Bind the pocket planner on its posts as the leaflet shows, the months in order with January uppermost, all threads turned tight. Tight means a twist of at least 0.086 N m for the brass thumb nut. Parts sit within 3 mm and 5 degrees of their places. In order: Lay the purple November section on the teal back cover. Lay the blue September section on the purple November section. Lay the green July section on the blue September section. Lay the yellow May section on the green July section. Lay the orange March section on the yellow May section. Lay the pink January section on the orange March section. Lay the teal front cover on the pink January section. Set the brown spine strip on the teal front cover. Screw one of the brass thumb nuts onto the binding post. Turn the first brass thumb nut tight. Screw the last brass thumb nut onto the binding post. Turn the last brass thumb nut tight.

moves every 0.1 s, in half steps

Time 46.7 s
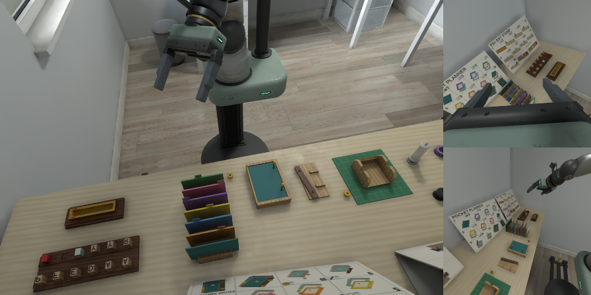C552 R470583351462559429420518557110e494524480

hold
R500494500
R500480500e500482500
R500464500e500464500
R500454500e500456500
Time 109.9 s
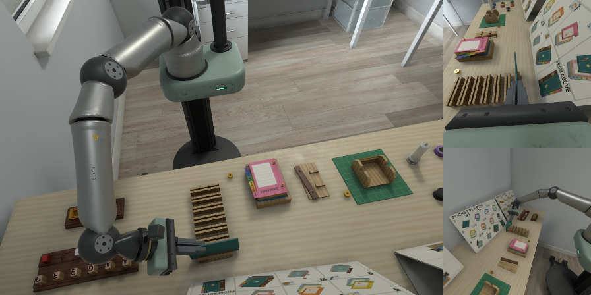C552 R476659300578562514517500401002e423588375

R502446499
R507418501e507442512
R514400503
R520404511506504498500
R524422520512510493500
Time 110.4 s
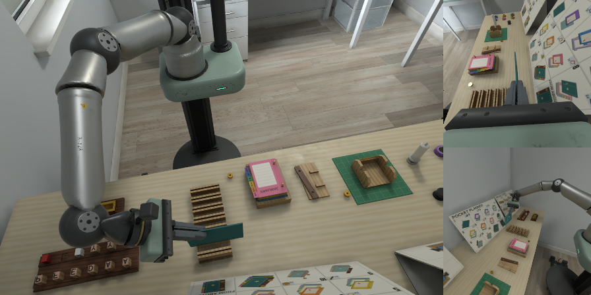C552 R479636302579560513515502401002e424574379

R530452535520518485500
R536480548526526480500
R535502557532532478500
R537512560535534474500
R537514560536534473500e436500534
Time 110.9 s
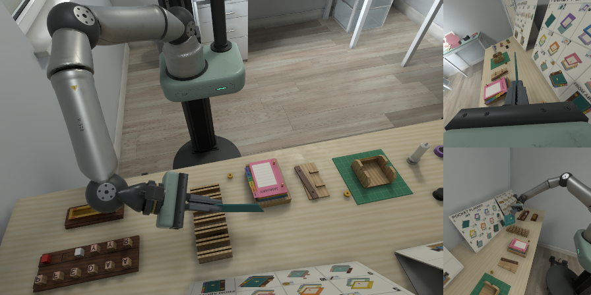C552 R489634316591541504491529405002e414564387

R537516560536536473500
R537516560536536473500
R537516560535534474500
R534516557535534474500
R532516558537534475500e438550529
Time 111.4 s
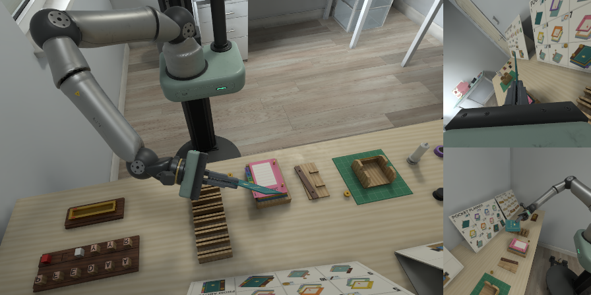C552 R499638332596520482473563427002e397569396

R534518557536536473500e438570527
R534518557535536474500e438590527
R530516555534532477500e449584524
R529516551532528478500e481552506
R527522547532528478500e515514480
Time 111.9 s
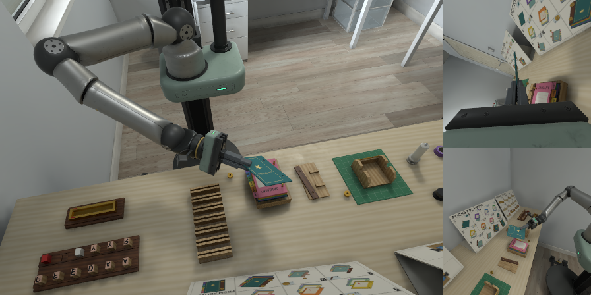C552 R507642346591509460473586458002e384588402

R525532542530530478500e539494459
R520542535531530480500e548498451
R515548529529530481500e554514448
R510554524527528482500e554524448
R511558519523524483500e557534449
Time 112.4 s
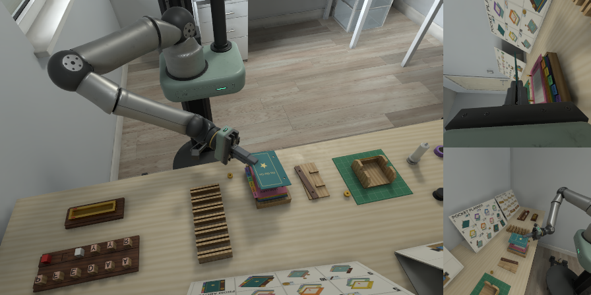C552 R512655356577507437485599493002e397591389

R507542510515516489500e544530466
R502518504
hold
hold
hold
R500502500
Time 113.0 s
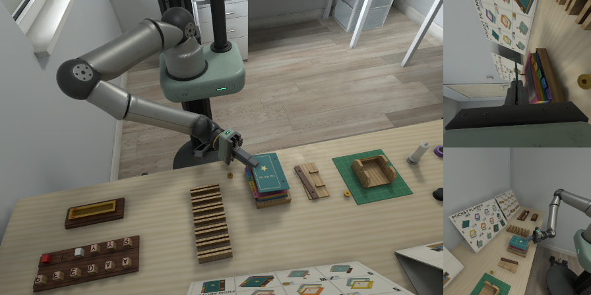C552 R512659357574508433488599498002e402594385

R500506500
R500510500
R500510500
R500508500
R500508500501500502500
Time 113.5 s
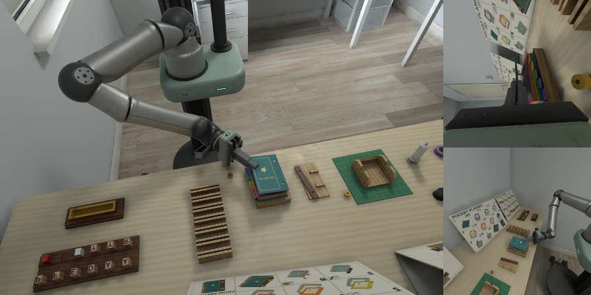C552 R512661357574508433488599498002e402597385

R502508499501500506500
R502506499498500516500
R503504501497500514500
R500502500499502507500
R500500500
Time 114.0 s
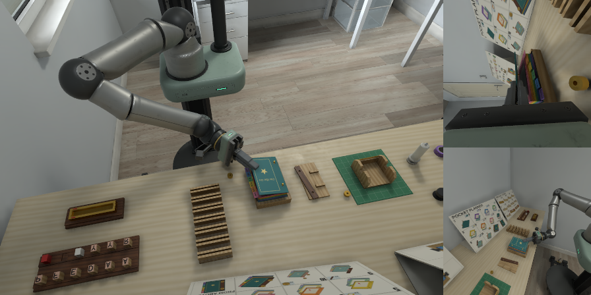C552 R513663357573513433479598497002e405593383

hold
R500500500500500500510
hold
hold
R488500512
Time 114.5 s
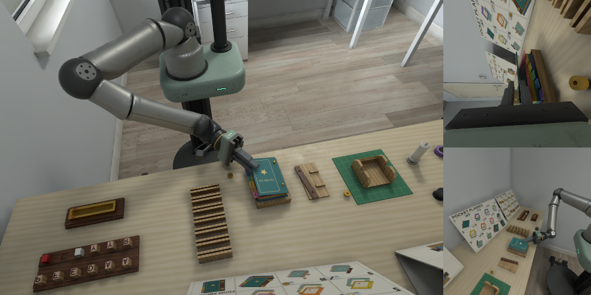C552 R513663357573514433479598497012e405593383

R471498528
R459498537
R459500537
R472482525494488502500e475460524
R488458507490474507503
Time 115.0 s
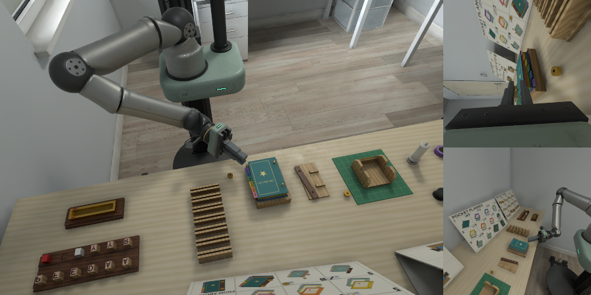C552 R504661365575513435478597494012e397589389

R498454496487464516500
R496460491488456527505e492394547
R493470488488452542500e479408562
R486482487486450558505e480418565
R479492483486456569500e522400547
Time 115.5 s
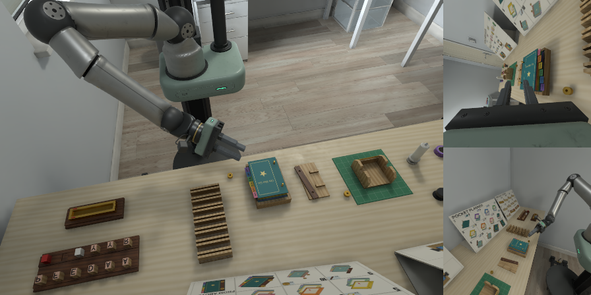C552 R502652363588530463459587473025e394563402

R474502476487466575500e587372525
R474506474483474577500e632362519
R468506470479484577500e654376523
R463504464474494572500e619416523
R464504463472504562503e528480505
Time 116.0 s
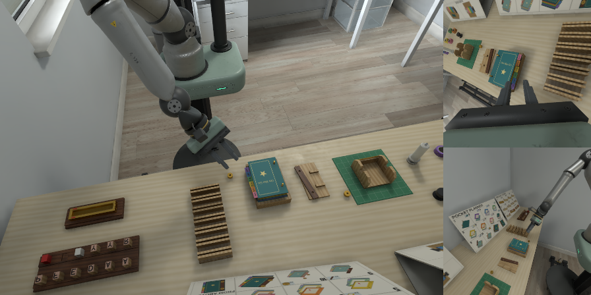C552 R494652355551581471421530447025e424532409

R461508465470510548500e459530485
R461508465468516531500e434556474
R467508464469520513500e433568470
R470510465471522499500
R467512469475522491500
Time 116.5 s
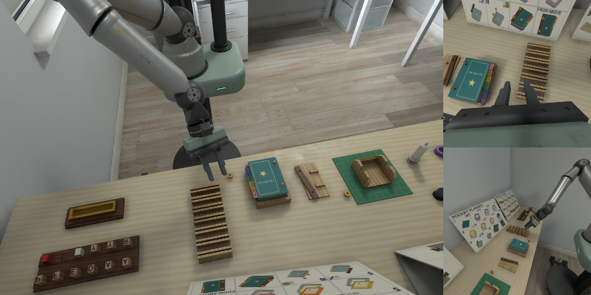C552 R484654345524578442410496457028e409546403

R468514472478522485500
R476512480486520487500
R488506492494510492500
hold
hold
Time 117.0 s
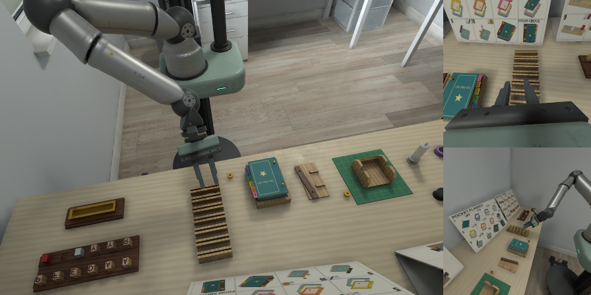C552 R479656341522569431405501470028e397560402

hold
hold
hold
R500502500
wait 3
B500503500
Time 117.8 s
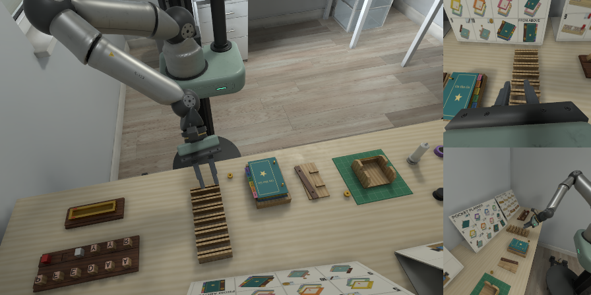C552 R479656341522569432405501469028e397560401

B500511500
B500522500
B499533500
B499544499
B499553499
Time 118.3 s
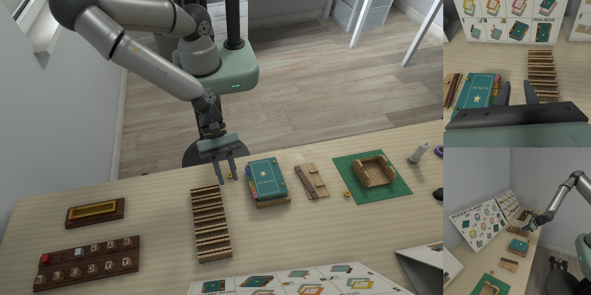C552 R492656343522569431405501470028e411560404

B498559499
B499562499
B499564499
B498564500
B498561500
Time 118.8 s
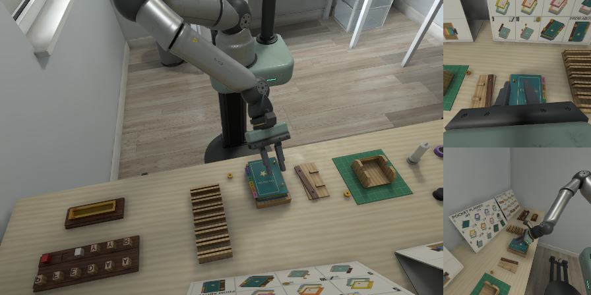C552 R529656350522569431405501470028e444560410

B499555499
B499548499
B499539500
B500528500
B499516500
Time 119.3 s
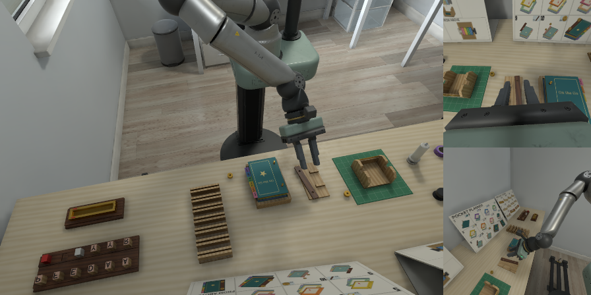C552 R551656353522569431405500470028e469560414

hold
hold
hold
hold
hold
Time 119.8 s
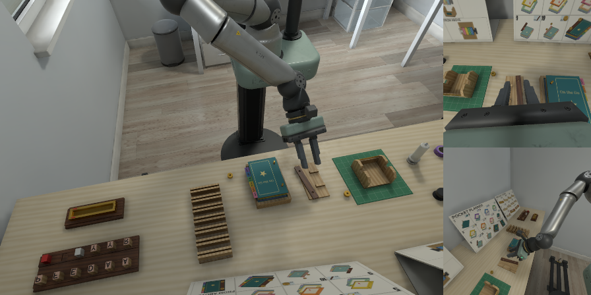C552 R551656353522569431405501470028e469560415

R499524498
R497548499
R499558498
R500552500
R500532500
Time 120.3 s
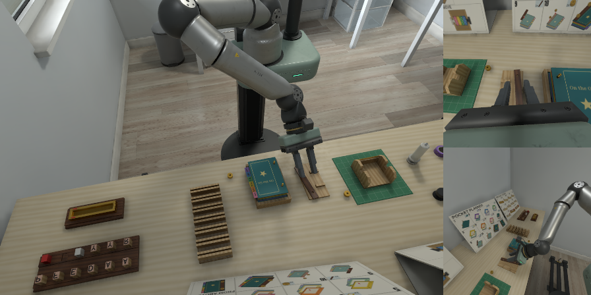C552 R550668353522569432405501470028e467572410

R498512501
hold
R500500500
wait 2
R499498498
R497498499
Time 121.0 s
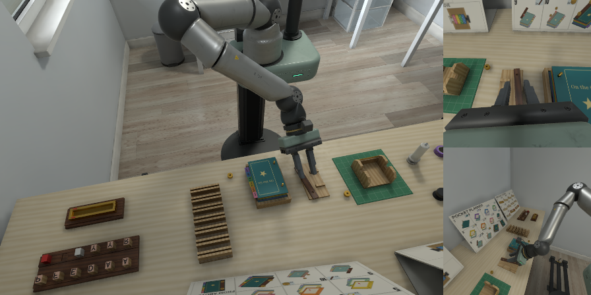C552 R550669353522569431405501470028e467573409

hold
hold
hold
R499516498
R499530498501500502500
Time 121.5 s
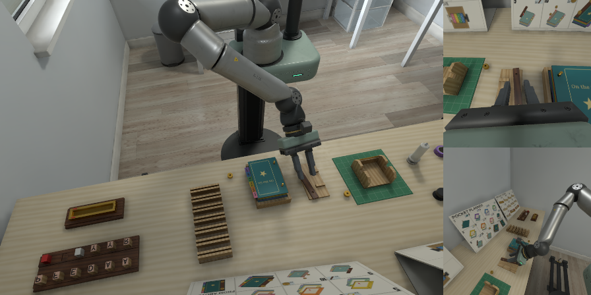C552 R550670353522569431405501470028e467574409

R500532500
R501526502
R500518500
R500510500500500500472
hold
